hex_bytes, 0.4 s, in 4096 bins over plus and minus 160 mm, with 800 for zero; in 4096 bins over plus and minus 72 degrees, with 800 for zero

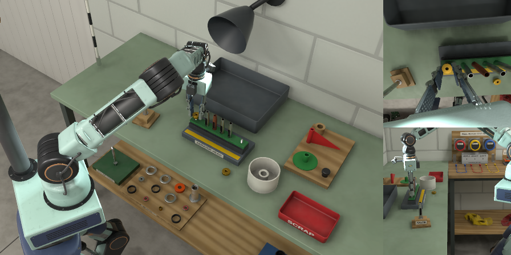R 8 1123 1180, 0 100 1, 90 1 -43, 29. Base. Camera 2025, -1 71 70, 100 1 0

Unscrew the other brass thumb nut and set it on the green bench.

8048027C88017FE7FFD61800800800
